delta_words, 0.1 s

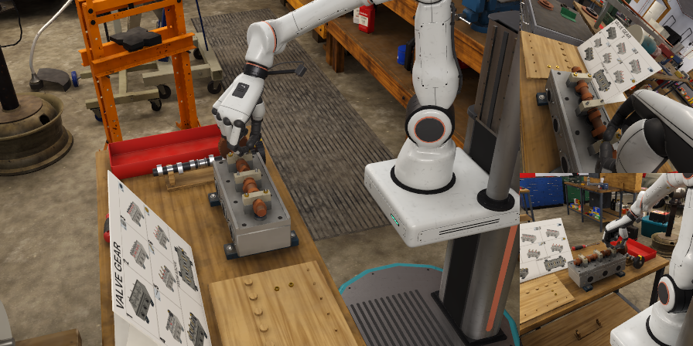R -77 804 1290, -1 100 1, -59 0 -81, 0, tips 24 53 155, 26 78 157, 9 64 89, -15 61 79, -31 59 72. Base. Camera 958, -3 56 83, 100 5 0

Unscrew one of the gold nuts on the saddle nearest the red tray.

R down 2 near 2 ccw 23 tipright 1 open 1t502510495i501491495m500500500r500500500l501500501 B500500500
